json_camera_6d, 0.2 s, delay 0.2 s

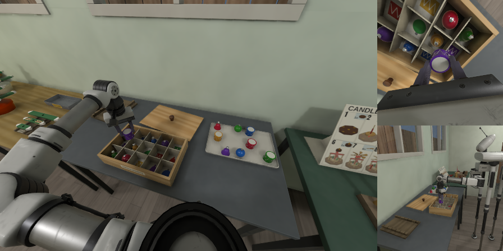R -302 30 617, 0 73 69, -87 33 -35, 44. Base. Camera 583, 0 -72 -70
{"arm": {"position": [-0.302, 0.030, 0.617], "rotation": [0.486, 0.602, -0.634, -0.874, 0.335, -0.353], "gripper": 0.044}, "base": [0.000, 0.000, 0.000]}

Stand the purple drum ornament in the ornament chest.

{"arm": {"position": [-0.349, 0.041, 0.624], "rotation": [0.486, 0.604, -0.632, -0.874, 0.332, -0.355], "gripper": 0.041}, "base": [0.000, 0.000, 0.000]}
